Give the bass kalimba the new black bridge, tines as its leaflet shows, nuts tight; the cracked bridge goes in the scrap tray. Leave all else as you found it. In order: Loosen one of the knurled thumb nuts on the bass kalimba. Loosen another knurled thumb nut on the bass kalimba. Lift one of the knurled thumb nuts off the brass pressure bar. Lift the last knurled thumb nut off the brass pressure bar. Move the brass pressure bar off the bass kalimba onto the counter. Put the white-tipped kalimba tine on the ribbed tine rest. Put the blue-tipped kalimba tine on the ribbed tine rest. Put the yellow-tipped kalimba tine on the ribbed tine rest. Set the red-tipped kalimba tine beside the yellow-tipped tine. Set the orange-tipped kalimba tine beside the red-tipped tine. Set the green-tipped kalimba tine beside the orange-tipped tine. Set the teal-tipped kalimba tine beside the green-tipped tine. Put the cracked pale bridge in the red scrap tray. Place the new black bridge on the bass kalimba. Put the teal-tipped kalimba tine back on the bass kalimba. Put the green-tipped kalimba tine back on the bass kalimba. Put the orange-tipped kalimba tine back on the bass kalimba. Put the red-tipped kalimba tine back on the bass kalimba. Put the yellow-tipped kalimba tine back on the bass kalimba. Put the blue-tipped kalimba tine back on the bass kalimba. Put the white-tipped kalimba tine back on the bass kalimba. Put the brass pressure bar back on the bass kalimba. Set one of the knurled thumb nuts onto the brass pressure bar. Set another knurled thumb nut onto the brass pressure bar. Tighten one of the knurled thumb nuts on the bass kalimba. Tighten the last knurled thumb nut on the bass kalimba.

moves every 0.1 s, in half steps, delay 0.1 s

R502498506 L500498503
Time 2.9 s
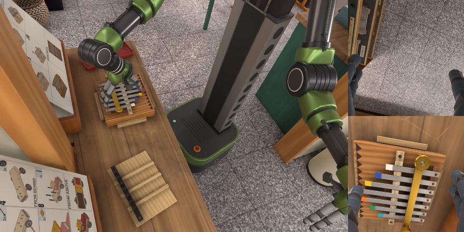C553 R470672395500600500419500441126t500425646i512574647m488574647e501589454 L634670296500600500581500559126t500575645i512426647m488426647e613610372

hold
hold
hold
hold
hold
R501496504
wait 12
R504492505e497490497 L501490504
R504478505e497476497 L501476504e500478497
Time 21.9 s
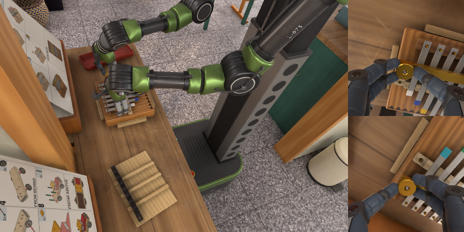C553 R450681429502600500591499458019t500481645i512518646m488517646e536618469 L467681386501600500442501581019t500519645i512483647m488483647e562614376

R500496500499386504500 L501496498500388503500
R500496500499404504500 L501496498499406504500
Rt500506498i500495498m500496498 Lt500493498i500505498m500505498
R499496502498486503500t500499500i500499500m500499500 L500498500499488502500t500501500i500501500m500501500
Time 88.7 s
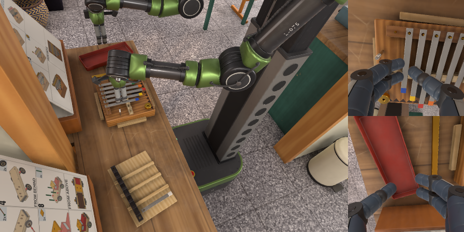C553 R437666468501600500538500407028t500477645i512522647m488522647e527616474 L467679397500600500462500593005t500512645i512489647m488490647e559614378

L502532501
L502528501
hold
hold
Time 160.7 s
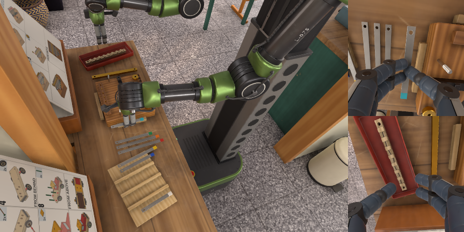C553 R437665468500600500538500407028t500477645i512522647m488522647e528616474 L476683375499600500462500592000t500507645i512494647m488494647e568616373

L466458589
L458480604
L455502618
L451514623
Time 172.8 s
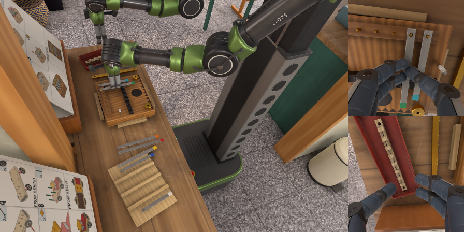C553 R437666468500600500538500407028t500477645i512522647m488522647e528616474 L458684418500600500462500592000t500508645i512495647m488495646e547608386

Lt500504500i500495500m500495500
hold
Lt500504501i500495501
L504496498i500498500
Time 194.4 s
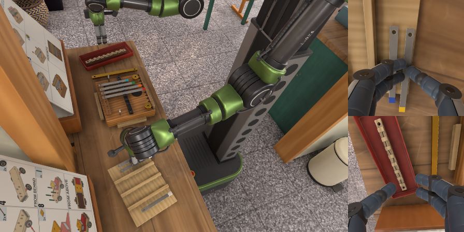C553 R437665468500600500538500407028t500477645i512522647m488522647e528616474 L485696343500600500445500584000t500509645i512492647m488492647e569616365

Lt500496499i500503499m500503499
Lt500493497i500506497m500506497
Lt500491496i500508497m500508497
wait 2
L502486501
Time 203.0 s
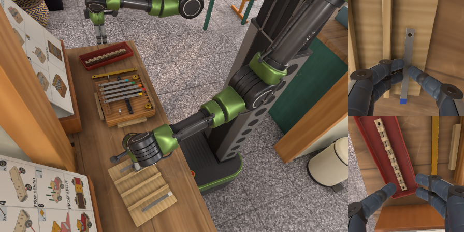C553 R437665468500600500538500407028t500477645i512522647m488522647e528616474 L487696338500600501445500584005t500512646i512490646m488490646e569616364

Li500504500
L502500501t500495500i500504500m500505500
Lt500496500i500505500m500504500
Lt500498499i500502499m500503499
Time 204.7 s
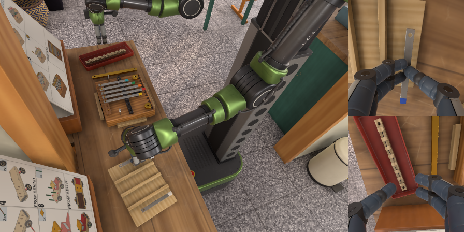C553 R437665468500600500538500407028t500477645i512522647m488522647e528616474 L486691342500600500446500584000t500506645i512493646m488494647e571616365

L464448610500510500500
L462448619500512500500
L460446622500512500500
L460446622502512501500
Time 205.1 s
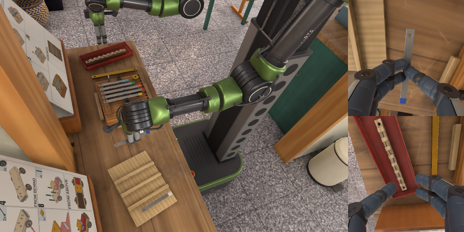C553 R437666468500600500538500407028t500477645i512522647m488522647e528616474 L480682361501600500451501587000t500506645i512493646m488494647e570617371

L459448624502512501500
L459454624502512501500
L460466622502512501500
L461482618500512500500
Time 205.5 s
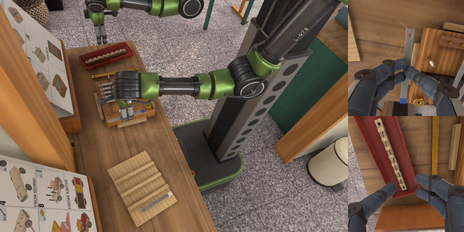C553 R437665468500600500538500407028t500477645i512522647m488522647e528616474 L473675378500600500456500590000t500506645i512493646m488494647e567616373

L468508603500510500500
L473528584502508501500
L483540560
L489536539502504501500
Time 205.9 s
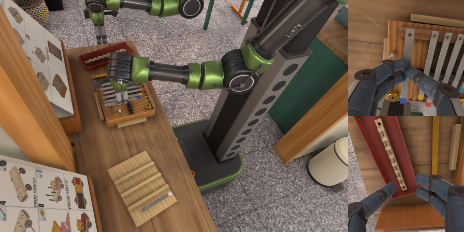C553 R437666468500600500538500407028t500477645i512522647m488522647e528616474 L468677393501600500461501592000t500506645i512493646m488494647e562614377

L496526522
hold
hold
hold
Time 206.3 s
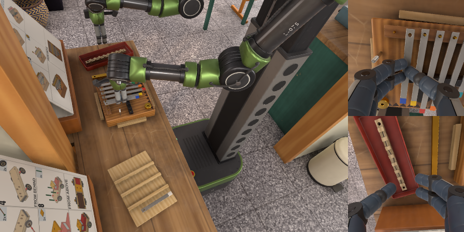C553 R437666468500600500538500407028t500477645i512522647m488522647e528616474 L467681397500600500463500593000t500506645i512493646m488494647e559613379

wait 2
L501500498
L501504498502498501500
L501508498
L501510498
L503512500
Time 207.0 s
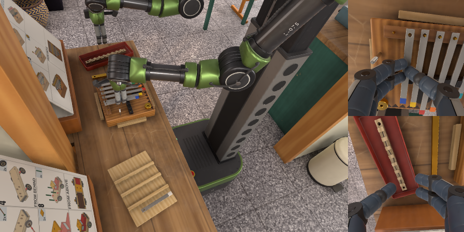C553 R437666468500600500538500407028t500477645i512522647m488522647e528616474 L466682397500600500462500593000t500506645i512493646m488494647e559613378

L503512500
L503512500
L503510500
hold
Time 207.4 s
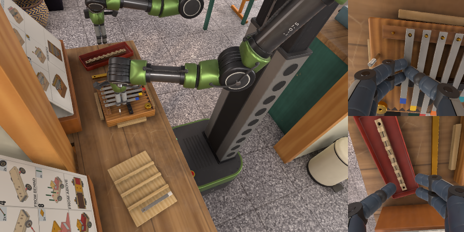C553 R437666468500600500538500407028t500477645i512522647m488522647e528616474 L467684397500600501462499592000t500506645i512493646m488494647e559613378

hold
hold
Lt500491496
Lt500494498i500505498m500505498
Lt500501499i500500499m500500499
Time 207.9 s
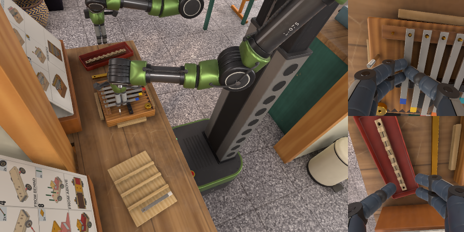C553 R437666468500600500538500407028t500477645i512522647m488522647e528616474 L467684397500600501462499592000t500506645i512493646m488494647e559613378

Lt500505501i500496500m500496500
hold
Lt500505501m500495501
L503496500m500497500
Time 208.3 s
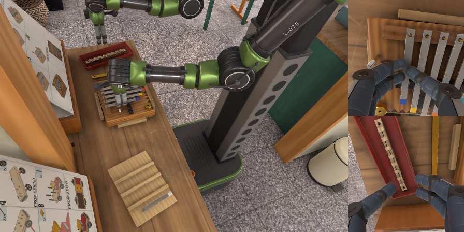C553 R437666468500600500538500407028t500477645i512522647m488522647e528616474 L466684397500600501462499592001t500509645i512491646m488492646e559613378

L503482500m500499500
L504466495
L509446482
L517438463500498500500t500499500
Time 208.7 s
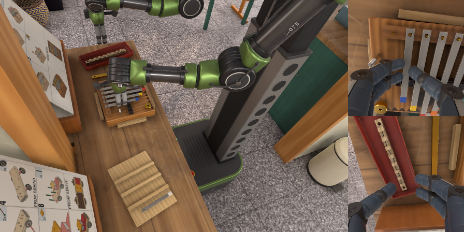C553 R437666468500600500538500407028t500477645i512522647m488522647e528616474 L467682397500600501462499592006t500512646i512490646m488489647e560614378

L528446439500496500500
L538464419498494499500
L545484399498494499500
L553500385498494499500
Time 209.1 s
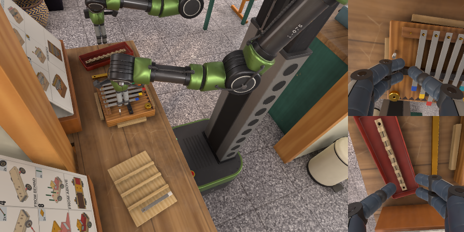C553 R437666468500600500538500407028t500477645i512522647m488522647e528616474 L470674390500600501460499592005t500512646i512490646m488489647e564615376

L555512374500492500500
L558520371500492500500
L558522371500492500500
L558524371498492499500
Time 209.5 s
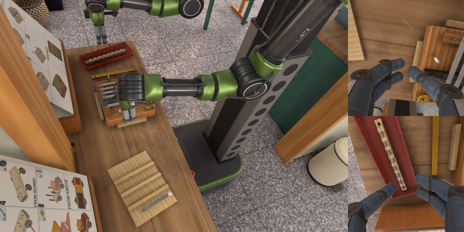C553 R437666468500600500538500407028t500477645i512522647m488522647e528616474 L479676368500600501456499590005t500511646i512490646m488489647e572617372

L557524373498492499500
L557524373498492499500
L557526373498492499500
L558524371
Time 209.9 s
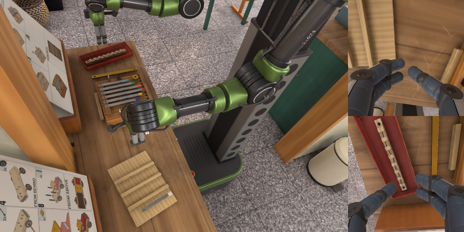C553 R437665468500600500538500407028t500477645i512522647m488522647e528616474 L486679351500600501453499588005t500511646i512490646m488489647e574618369

L558524371498492499500
L558524371498492499500
L557524373500492500500
L555524374500492500500
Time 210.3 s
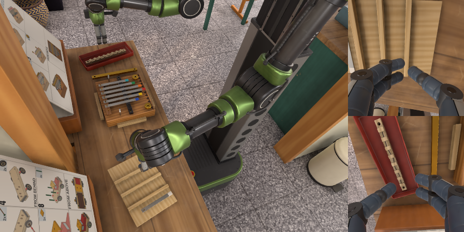C553 R437665468500600500538500407028t500477645i512522647m488522647e528616474 L495683330500600501449499586005t500511646i512490646m488489647e574617364

L553522385
L546518397497494500500
L538514418
L527510440497496500500
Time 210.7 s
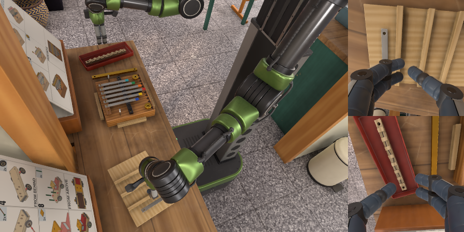C553 R437665467500600500538500407028t500477645i512522647m488522647e528616474 L504687310500600501446499584005t500511646i512490646m488489647e572615355

L518506466
hold
hold
hold
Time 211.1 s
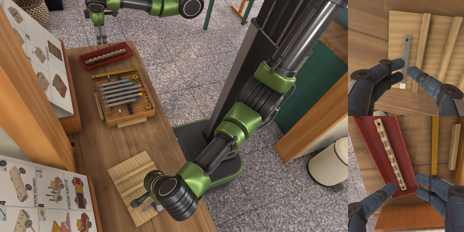C553 R437665467500600500538500407028t500477645i512522647m488522647e528616474 L507689304499600500445499583005t500511646i512490646m488489647e572614353

L502498501
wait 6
L502508501
L502520501
L502530501
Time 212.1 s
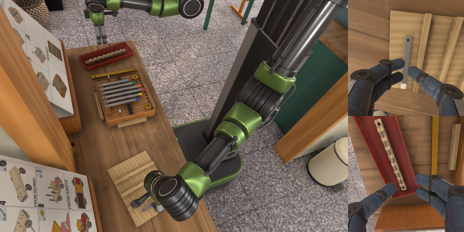C553 R437665468500600500538500407028t500477645i512522647m488522647e528616474 L507689304500600500445500583005t500511646i512490646m488489647e572614353

L502534501500500497500
L502532501
L502528501
L502518501
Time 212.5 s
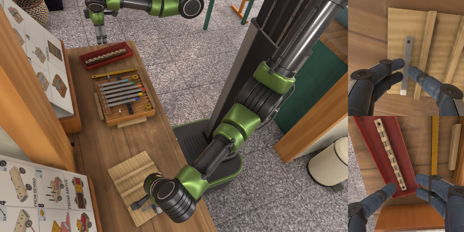C553 R437665468500600500538500407028t500477645i512522647m488522647e528616474 L507694304501600500445500583005t500511646i512490646m488489647e571613352

hold
hold
Lt500496500i500504500m500504500
Lt500495500i500505500m500505500
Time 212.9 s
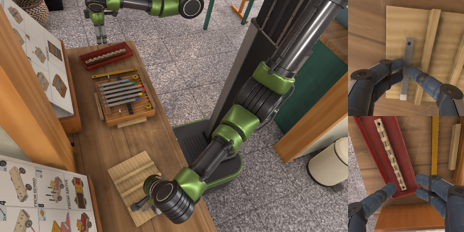C553 R437665468500600500538500407028t500477645i512522647m488522647e528616474 L507696304501600500445501583005t500511646i512490646m488489647e570613351

Lt500495500m500505500
Lt500498499i500501499m500502499
Lt500494497i500504498m500505498
Lt500492496i500507497m500507497
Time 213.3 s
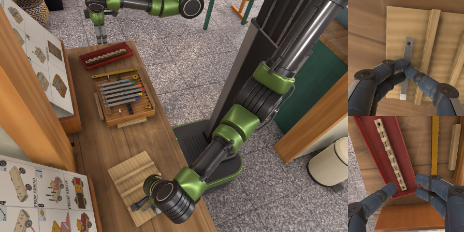C553 R437665468500600500538500407028t500477645i512522647m488522647e528616474 L507696304501600500445501583000t500506645i512493646m488493646e570613351

Lt500491496i500508497m500508497
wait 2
L500482503
L498466506
L491454518502502501500
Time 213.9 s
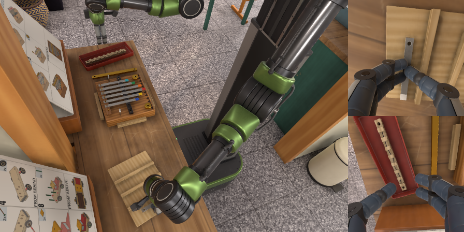C553 R437665468500600500538500407028t500477645i512522647m488522647e528616474 L507695304501600500445501583000t500507645i512494646m488494647e570613351

L484452538
L471458566500506500500
L460464592500506500500
L451468613500508500500
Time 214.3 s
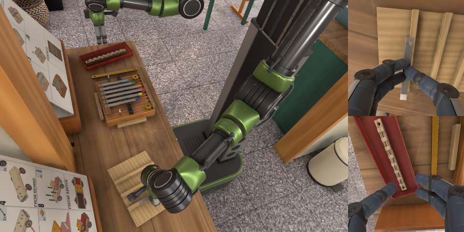C553 R437665467500600500538500407028t500477645i512522647m488522647e528616474 L504689310501600500446500584000t500507645i512494646m488494647e572615355

L446470624500508500500
L444470630500508500500
L443470632500508500500
L443470632502508501500
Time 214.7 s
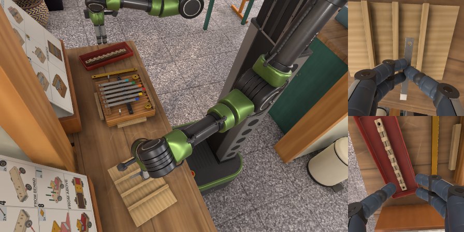C553 R437665468500600500538500407028t500477645i512522647m488522647e528616474 L495684329501600500450501587000t500507645i512494646m488494647e573616363

L443470632502508501500
L443470632502508501500
L443470632502508501500
L441470630502508501500
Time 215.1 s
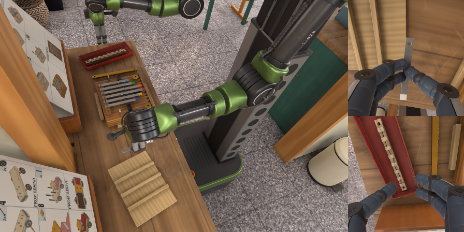C553 R437665468500600500538500407028t500477645i512522647m488522647e528616474 L484679352501600500454501589000t500507645i512494646m488494647e572617369

L441470630502508501500
L443472632502508501500
L443474632502508501500
L445480626502508501500
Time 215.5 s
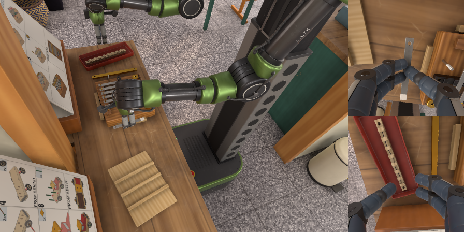C553 R437666468500600500538500407028t500477645i512522647m488522647e528616474 L474675372501600500458501591000t500506645i512494646m488494647e566616372

L449488616502508501500
L461506593
L472524569502504501500
L485538541
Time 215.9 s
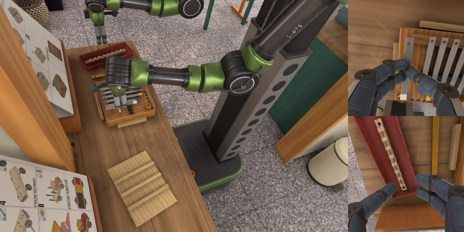C553 R437666468500600500538500407028t500477645i512522647m488522647e528616474 L467675388501600500461501592000t500507645i512494646m488494647e560614376

L495540521
L500530507
hold
hold
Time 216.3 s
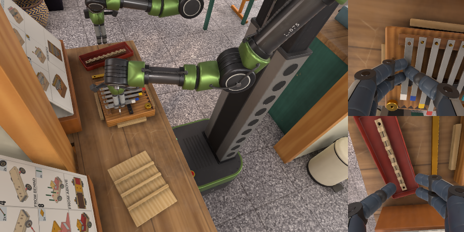C553 R437666468500600500538500407028t500477645i512522647m488522647e528616474 L466680391501600500462500592000t500506645i512494646m488494647e558613377

hold
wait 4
L502498497
hold
hold
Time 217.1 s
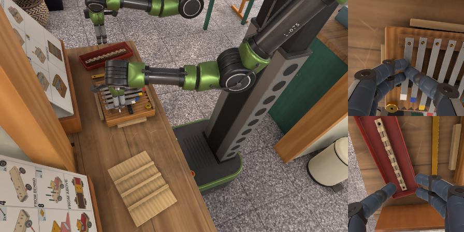C553 R437666468500600500538500407028t500477645i512522647m488522647e528616474 L466681391501600500462500592000t500506645i512494646m488494647e558613377

L503498500
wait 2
L503500500499502502500
hold
L501504498
L501506498
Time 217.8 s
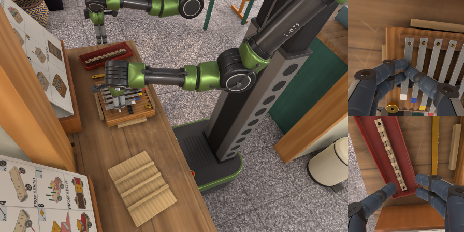C553 R437666468500600500538500407028t500477645i512522647m488522647e528616474 L466681391500600500462500593000t500506645i512494646m488494647e558613377

L501510498
L503512500
L503512500
L503512500
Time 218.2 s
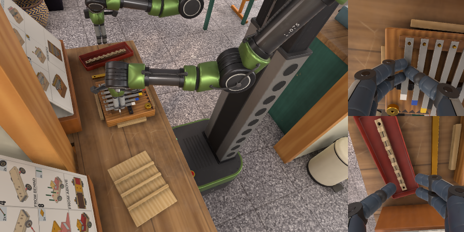C553 R437666468500600500538500407028t500477645i512522647m488522647e528616474 L466682391500600500463500593000t500506645i512494646m488494647e558613377

L503510500
hold
hold
hold
